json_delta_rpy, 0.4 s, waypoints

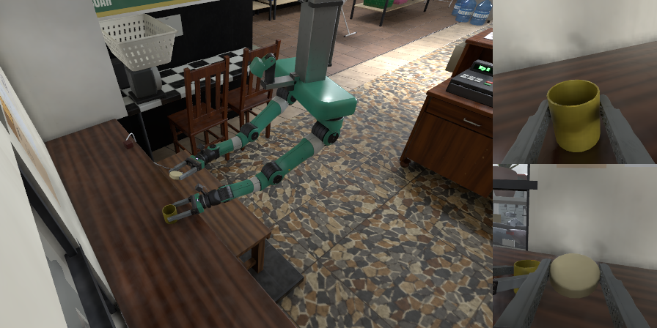R 680 104 104, 83 55 10, 55 -84 0, 56. L 742 261 38, 98 -4 -17, -4 -100 0, 55. Base. Camera 693 1126 990, -24 -72 -65, -94 33 -1

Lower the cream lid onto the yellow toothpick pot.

{"right": {"position": {"x": 0.0, "y": 0.0, "z": 0.1}, "grip": 0.64}, "left": {"position": {"x": -26.3, "y": -9.5, "z": 4.1}, "rotation": {"roll": 0.0, "pitch": 0.0, "yaw": -0.5}, "grip": 0.61}}
